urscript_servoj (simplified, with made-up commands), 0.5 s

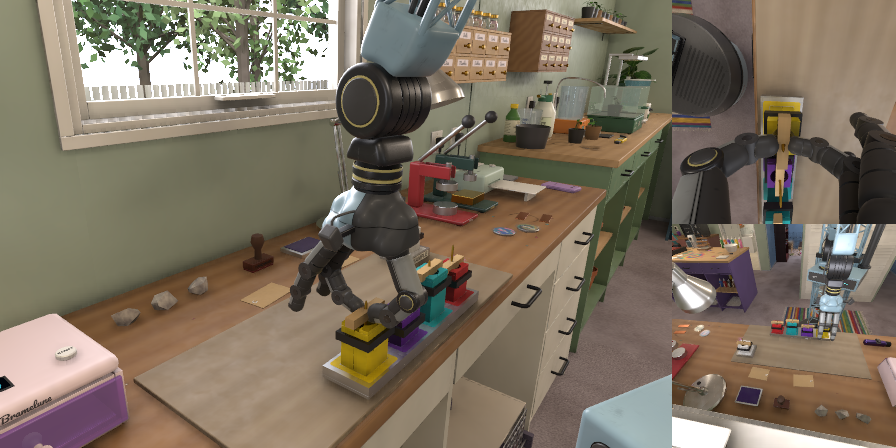R joints -22 23 -1 130 1 23 -6, 526 187 100, 5 3 -100, 89 46 5, 9, tips 0 -18 157, 30 95 177, 0 14 160, -30 94 176. Torso joints 471. Camera 32 463 415, 86 -40 -32, -42 -91 1
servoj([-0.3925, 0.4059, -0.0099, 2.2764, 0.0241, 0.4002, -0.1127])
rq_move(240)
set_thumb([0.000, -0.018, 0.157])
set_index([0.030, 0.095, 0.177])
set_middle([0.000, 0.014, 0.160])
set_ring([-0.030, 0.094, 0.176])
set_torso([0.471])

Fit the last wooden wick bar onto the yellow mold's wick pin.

servoj([-0.3912, 0.4152, -0.0093, 2.2780, 0.0249, 0.3881, -0.1136])
rq_move(255)
set_thumb([0.000, -0.015, 0.155])
set_middle([0.000, 0.008, 0.157])
set_ring([-0.030, 0.094, 0.177])
